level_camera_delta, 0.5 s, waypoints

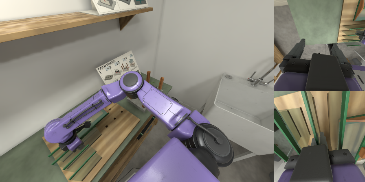R -302 583 154, 0 100 0, -79 0 61, 8. L -562 306 -65, 0 100 0, 80 0 60, 94. Base. Head -37 46. Camera 686, 0 72 70, 100 0 0

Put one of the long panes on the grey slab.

R530430550500500500492 L500499500 B500500500
